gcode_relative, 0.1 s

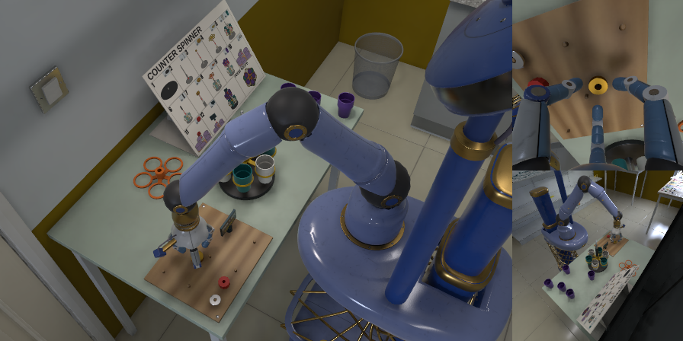R 424 271 47, 0 0 -100, 71 -70 0, 49, tips 0 -33 146, 28 16 146, -28 16 146. Base. Camera -34 688 1156, 32 -52 -79, -86 -50 -2

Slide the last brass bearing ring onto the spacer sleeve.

G91 G1 X0.0 Y-1.7 Z-8.4 A0.0 B0.0 C0.0 S49.5
